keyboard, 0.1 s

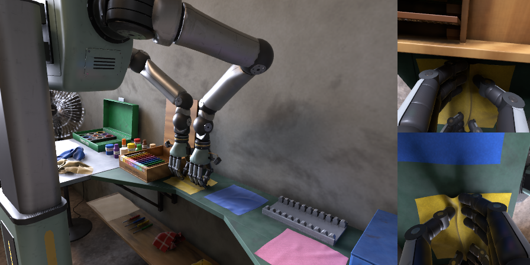R 19 435 935, -1 100 0, -70 -1 -72, 8, tips 0 -23 145, 23 1 146, 0 3 147, -23 5 146. L -68 436 1015, -2 100 -1, 71 2 71, 7, tips 0 23 144, 23 -3 146, 0 -2 146, -23 -8 146. Base. Camera 454, 1 24 97, 100 -2 0

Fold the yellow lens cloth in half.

R> x4 ring 0 -1 0 L> x7 thumb 0 -2 -1 index 0 1 0 middle 0 1 -1 ring 0 1 0
